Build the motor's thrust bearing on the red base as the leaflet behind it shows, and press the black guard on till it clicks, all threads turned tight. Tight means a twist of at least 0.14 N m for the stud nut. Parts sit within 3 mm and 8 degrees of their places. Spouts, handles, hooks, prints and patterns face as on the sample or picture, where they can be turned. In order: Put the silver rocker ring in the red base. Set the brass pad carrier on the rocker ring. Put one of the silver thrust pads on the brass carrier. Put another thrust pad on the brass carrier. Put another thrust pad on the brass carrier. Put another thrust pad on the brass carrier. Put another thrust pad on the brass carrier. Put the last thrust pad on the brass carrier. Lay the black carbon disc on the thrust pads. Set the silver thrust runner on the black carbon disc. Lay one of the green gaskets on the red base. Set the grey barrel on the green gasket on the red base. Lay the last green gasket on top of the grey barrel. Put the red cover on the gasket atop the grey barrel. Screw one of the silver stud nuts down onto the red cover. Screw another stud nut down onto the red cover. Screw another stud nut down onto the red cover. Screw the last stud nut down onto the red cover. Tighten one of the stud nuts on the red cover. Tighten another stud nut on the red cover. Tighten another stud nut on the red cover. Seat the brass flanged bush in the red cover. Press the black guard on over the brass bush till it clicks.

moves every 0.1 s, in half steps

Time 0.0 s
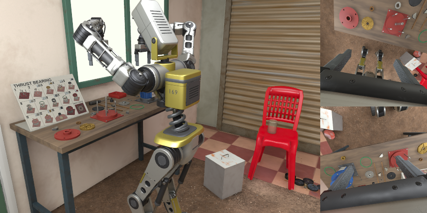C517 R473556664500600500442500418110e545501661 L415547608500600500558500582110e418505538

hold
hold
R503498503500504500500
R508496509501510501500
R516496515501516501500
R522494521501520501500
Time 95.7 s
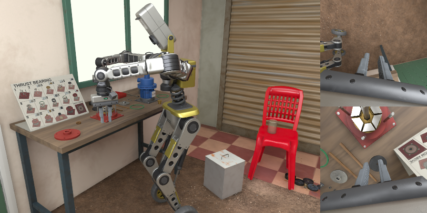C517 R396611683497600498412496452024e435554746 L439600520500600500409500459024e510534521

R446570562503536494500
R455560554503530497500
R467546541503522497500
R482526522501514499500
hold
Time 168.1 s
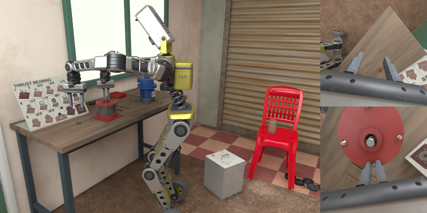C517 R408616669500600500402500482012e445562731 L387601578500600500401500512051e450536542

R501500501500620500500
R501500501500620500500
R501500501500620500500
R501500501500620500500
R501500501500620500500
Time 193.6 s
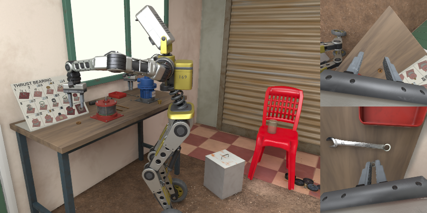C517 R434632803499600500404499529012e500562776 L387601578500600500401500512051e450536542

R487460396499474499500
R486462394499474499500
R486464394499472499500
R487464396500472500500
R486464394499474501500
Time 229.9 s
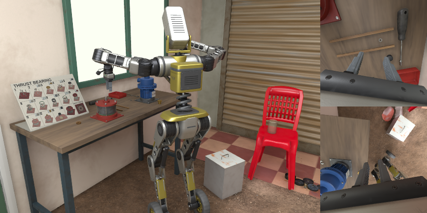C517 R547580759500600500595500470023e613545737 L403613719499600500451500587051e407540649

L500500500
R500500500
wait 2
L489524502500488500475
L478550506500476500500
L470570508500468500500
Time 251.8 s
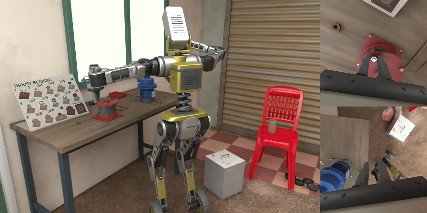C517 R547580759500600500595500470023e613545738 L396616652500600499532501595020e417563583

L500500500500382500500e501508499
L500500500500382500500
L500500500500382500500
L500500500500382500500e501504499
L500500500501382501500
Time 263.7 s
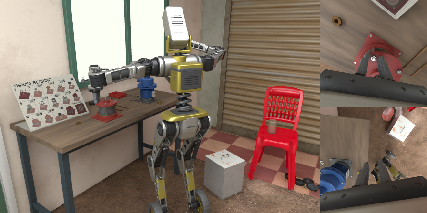C517 R547580759500600500595500470023e613545738 L396617652500600500531500595024e417564583

hold
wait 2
L500470506500496500540
L502440514499490501540
L514428539499474501540
L524438562500460500523
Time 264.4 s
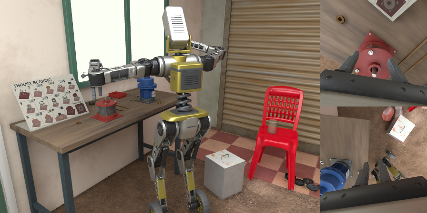C517 R547580759500600500595500470023e613545738 L397607655500600499522501598073e415561586

L531458582500448500500
L536478594500438500500
L539500600500434500500
L537514601503434500500
L537522598503434500500e480462594
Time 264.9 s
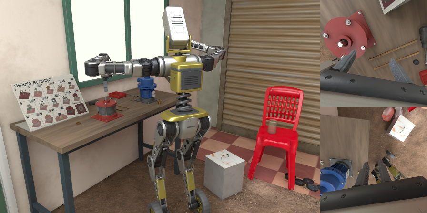C517 R547580759500600500595500470023e613545738 L407602680500600499468500595086e405551608

L537526598501434499500
L536530600501436501500
L536534597501436501500
L536536597503436500500
L536536597501436499500
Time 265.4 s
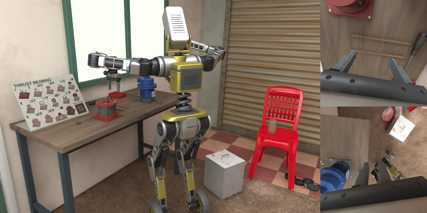C517 R547580759500600500595500470023e613545738 L417610706499600499421500561086e403545636

L535538595501436499500
L535538595501438501500
L536540594501438501500
L536540594501438501500e545514597
L533540594503438500500e551518592
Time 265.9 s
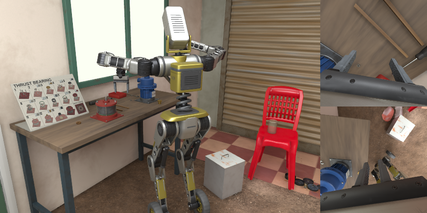C517 R547580759500600500595500470023e613545738 L427621731500600499400500508086e412547663

L532538592501440501500e559522589
L530532581501446501500
L522526563501458501500
L510514534503476500500
L502504511
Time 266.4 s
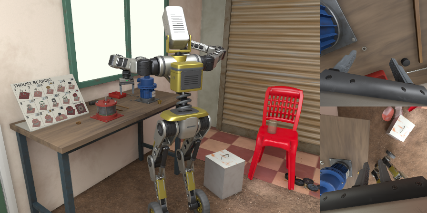C517 R547580759500600500595500470023e613545738 L433628749500600499406499467086e425553681

hold
L500500500500500500500
hold
hold
L501526501500510500488
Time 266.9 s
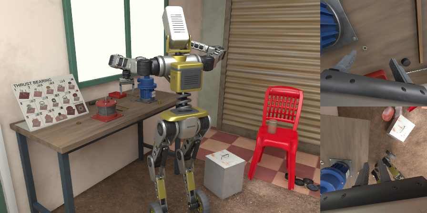C517 R547580759500600500595500470023e613545738 L433628750500600500406500466086e425553681

L503550506500518500500
L504560504500518500500
L504554504500516500500
L503542503
L501528501
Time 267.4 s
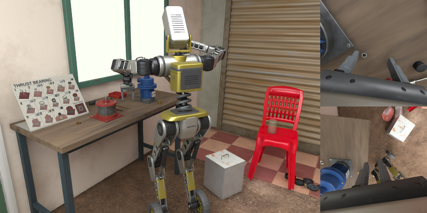C517 R547580759500600500595500470023e613545738 L434641751500600499402500479074e429561683

L500512500
hold
hold
L500500500500500500460
L499500501500500500460
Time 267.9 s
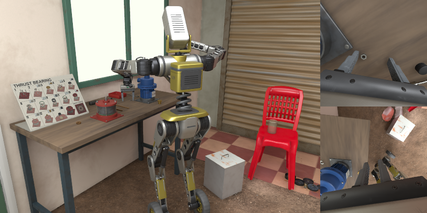C517 R547580759500600500595500470023e613545738 L434643751500600500402500479069e429562684

L499500501500500500460
L500500500500500500462
hold
hold
hold
hold
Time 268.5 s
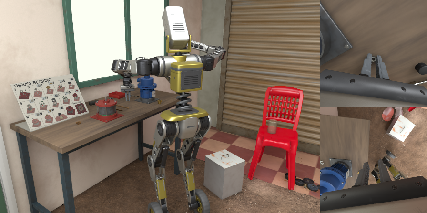C517 R547580759500600500595500470023e613545738 L434643751500600500402500479012e429562684

L498474483500490500500
L496450463500476500500
L493438439500458500500
L493444418499446499500
L491450406499438499500
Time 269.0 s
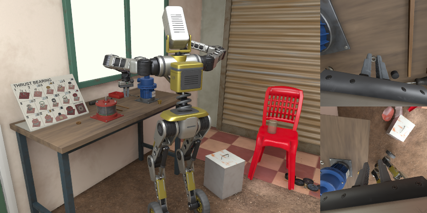C517 R547580759500600500595500470023e613545738 L433630736500600500414500449012e418552672

L491456400499436499500
L491456400499436499500
L491456400499434499500e464466409
L489458402499434499500
L491460400497434500500
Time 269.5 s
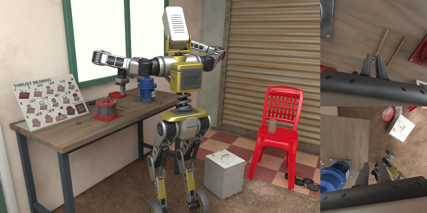C517 R547580759500600500595500470023e613545738 L430619710500600501458501409012e406543648

L490464399497434500500
L490468399497434500500
L488472400499434499500
L488476400500434500500
L490482399499434501500
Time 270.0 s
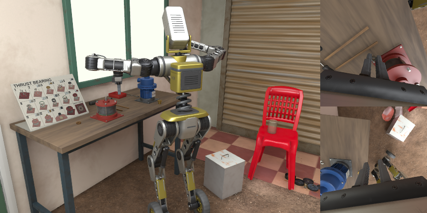C517 R547580759500600500595500470023e613545738 L428611684500600501517501401012e403547619

L490486399497432500500
L488496400497432500500
L487504402497436500500
L490508415499446499500e550564409
L492512434499458499500e546552429
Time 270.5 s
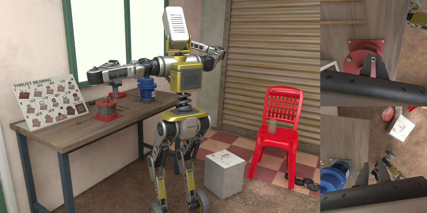C517 R547580759500600500595500470023e613545738 L425611659501600501567500425012e412562590

L495510464499476501500
hold
hold
L500500500
hold
L501506499500498500500
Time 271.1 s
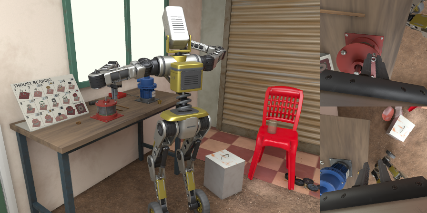C517 R547580759500600500595500470023e613545738 L425612656500600500571500430012e416565585

L503512500
L501514501
L500512500
L500512500
L500510500
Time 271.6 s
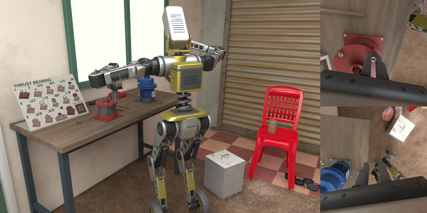C517 R547580759500600500595500470023e613545738 L425615656500600500572500431012e416565585

L500506500
hold
hold
L500502500500548500506
L500502500500596500500e500500500
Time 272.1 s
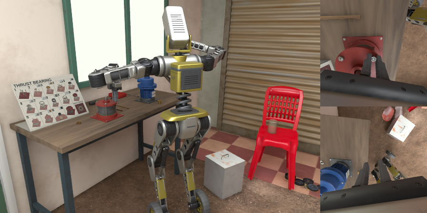C517 R547580759500600500595500470023e613545738 L425615656500600500563500422012e416564585

L500502500500618500500
L499502501500620500500
L499502501500620500500e499498501
L499502501500618500500
L499502501501618499500e501502499
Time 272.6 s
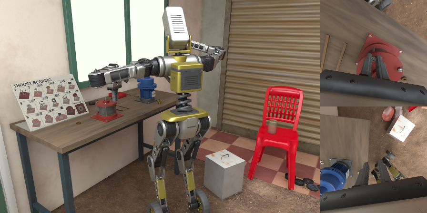C517 R547580759500600500595500470023e613545738 L425616656500600500453500412012e416564585

L499502501501620499500
L499502501500620500500e500502500
L499502501500620500500
L500502503501620499500
L500502503501620499500e500500500
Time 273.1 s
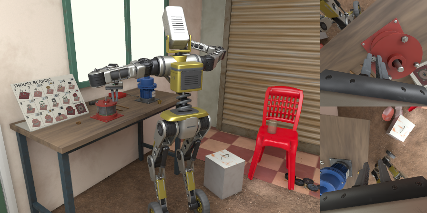C517 R547580759500600500595500470023e613545738 L425616656500600499400500501012e416563585

L500502503501620499500
L500502503501620499500
L500502503501620499500e500500500
L500502503501620499500
L501502501501620499500
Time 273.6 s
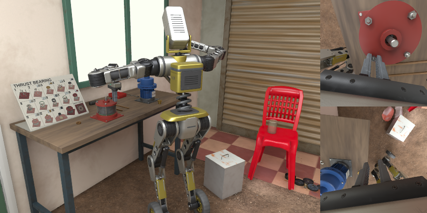C517 R547580759500600500595500470023e613545738 L425616656500600499454501589012e416563585

L501502501501620499500e501500499
L501502501501620499500
L501502501501620499500
L501502501500620500500e499500499
L501502501500618500500
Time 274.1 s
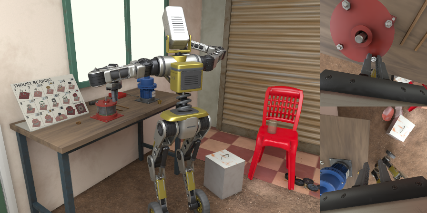C517 R547580759500600500595500470023e613545738 L425616656500600500557500582012e416562585

L501502501500618500500
L500502500500612500500e500498500
L500502500501572499500
hold
L500502500500504500500
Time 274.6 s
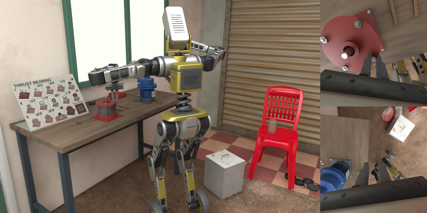C517 R547580759500600500595500470023e613545738 L425616656500600500595500532012e416562585

hold
L500502500500498500510
L500502500500496500508
L500502500500484500500
L500500500500446500500
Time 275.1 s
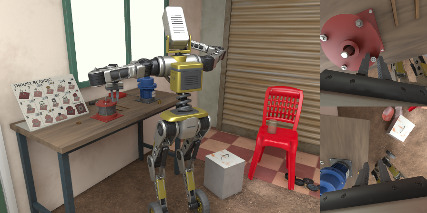C517 R547580759500600500595500470023e613545738 L425616656500600500591500540020e416562585

L500500500500406500500e501506499
L500500500500386500500
L500500500500382500500
L500500500499382499500e499500501
L500500500500382500500
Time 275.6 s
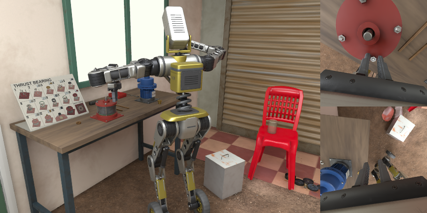C517 R547580759500600500595500470023e613545738 L425616656500600500512500599020e416563585

L500500500500380500500
L501500499500380500500e501502501
L500500500500382500500
L500500500500382500500e501508501
L500500500500382500500
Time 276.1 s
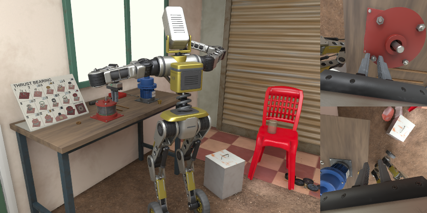C517 R547580759500600500595500470023e613545738 L425616656500600500418500557020e416563585

L500500500500382500500
L500500500500382500500e500500500
L500500500500382500500
L500500500500380500500e501508501
L500500500500380500500
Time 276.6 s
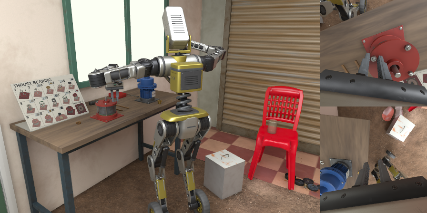C517 R547580759500600500595500470023e613545738 L425616656500600500411500454020e416564585

L500500500500382500500
L500500500500382500500e500500500
L501500501500382500500
L500500500500382500500e501506501
L500500500499382499500
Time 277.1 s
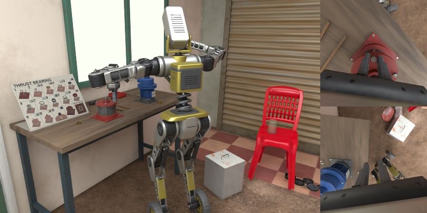C517 R547580759500600500595500470023e613545738 L425616656500600500499500400020e416564585

L500500500500380500500e500502500
L500500500500382500500
L500500500500390500500e501508501
L500500500500430500500
L500500500500472500500
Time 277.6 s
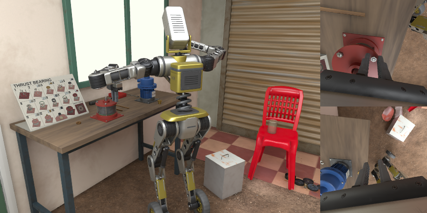C517 R547580759500600500595500470023e613545738 L425616656500600500575500433020e416565585

hold
hold
L500500500500550500489
L500500500500598500500
L500500500500618500500e500500500
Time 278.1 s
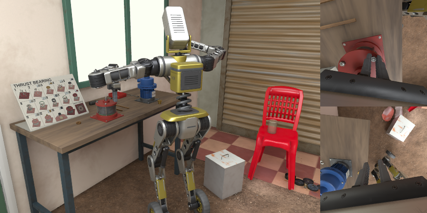C517 R547580759500600500595500470023e613545738 L425616656500600500539500408012e416564585

L499500501500618500500
L499500501500620500500
L499500501500620500500e499500499
L499500501501620501500
L499500501503620500500
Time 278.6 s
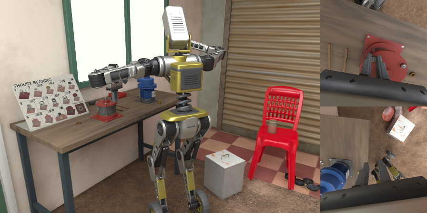C517 R547580759500600500595500470023e613545738 L425616656500600500436500423012e416564585

L499500501501620499500e500498500
L499500501500618500500
L500500503501618501500
L500500503503620500500e501500499
L500500503501620499500
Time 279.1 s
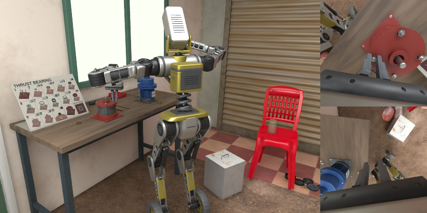C517 R547580759500600500595500470023e613545738 L425616656500600500402500521012e416563585

L500500503501620499500e500500500
L500500503501620499500
L501500501501620499500e501504499
L501500501503618500500
L501500501503618500500
